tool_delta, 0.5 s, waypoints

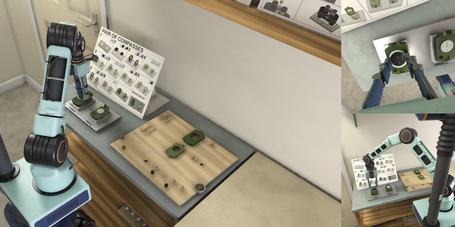R -388 1069 1380, 0 100 1, 72 0 -70, 38. Base. Camera 1147, 1 65 76, 100 -2 0

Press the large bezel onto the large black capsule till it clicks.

R500520488499499500528 B500500500
